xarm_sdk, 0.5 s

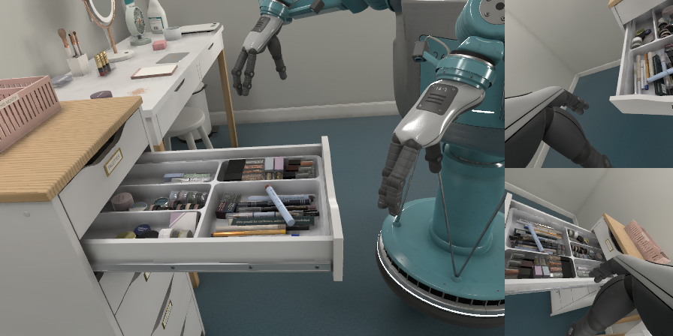R 468 -300 181, -1 0 -100, 100 0 -1, 96, tips 15 -12 123, 21 106 124, 4 106 125. L 566 123 146, -1 0 -100, -100 0 1, 96, tips 15 12 123, 21 -106 124, 4 -106 125. Camera 981 335 449, -50 -70 -51, -77 63 -11
right.set_servo_cartesian([468.3, -299.7, 181.2, -179.5, 0.1, 90.0])
right.set_gripper_position(850)
right.move_thumb(15.0, -12.0, 123.1)
right.move_index(21.2, 105.6, 124.3)
right.move_middle(4.0, 106.3, 125.3)
left.set_servo_cartesian([565.7, 122.9, 145.7, 179.5, -0.2, -89.9])
left.set_gripper_position(850)
left.move_thumb(15.2, 12.0, 123.1)
left.move_index(21.2, -105.7, 124.2)
left.move_middle(4.1, -106.2, 125.3)

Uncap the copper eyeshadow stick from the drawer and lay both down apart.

right.set_servo_cartesian([473.0, -299.7, 140.7, -178.0, -0.1, 90.0])
left.set_servo_cartesian([564.6, 123.2, 118.5, 180.0, -0.1, -89.9])
